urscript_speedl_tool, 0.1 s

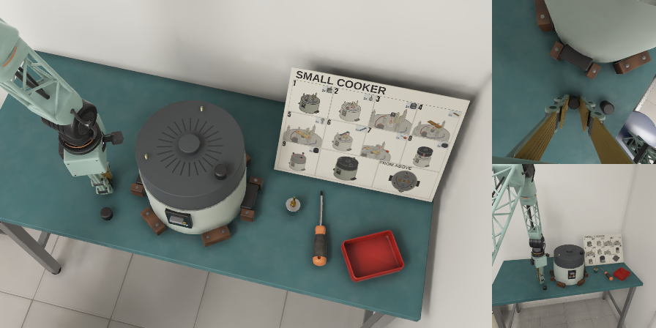R -364 1373 617, 0 100 0, 13 0 -99, 28. Base. Camera 2141, 0 90 44, 100 0 0

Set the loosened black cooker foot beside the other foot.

speedl(in_tool([0.000, 0.000, 0.000, 0.00, 0.00, 0.00]), a=5)
rq_move(193)
set_base([0.000, 0.000, 0.00])
